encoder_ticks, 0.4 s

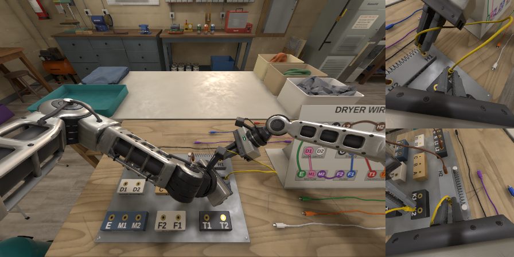R joints 67 57 -88 107 108 -47 -57, 401 -118 875, -1 67 -74, 100 1 0, 11. L joints 78 14 -112 125 25 -58 73, 301 -103 878, 34 -57 -75, -86 -51 0, 11. Torso joints 421. Base. Head 0 45. Camera 121 0 1296, 71 0 -71, 0 -100 0
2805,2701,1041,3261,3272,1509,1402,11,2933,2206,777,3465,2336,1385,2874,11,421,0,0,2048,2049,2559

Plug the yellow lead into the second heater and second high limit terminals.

2786,2696,1040,3245,3271,1519,1381,0,2905,2205,763,3444,2304,1395,2873,0,421,0,0,2048,2049,2559
